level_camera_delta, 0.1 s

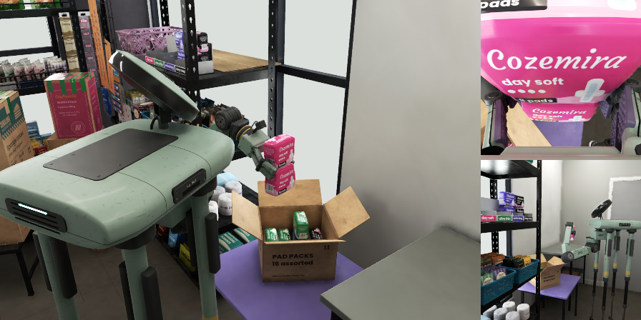R 113 508 1101, 66 46 -60, -68 1 -74, 87. Base. Camera 1641, -1 40 92, 100 2 0

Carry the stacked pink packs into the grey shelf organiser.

R497498503499501501499 B500500500
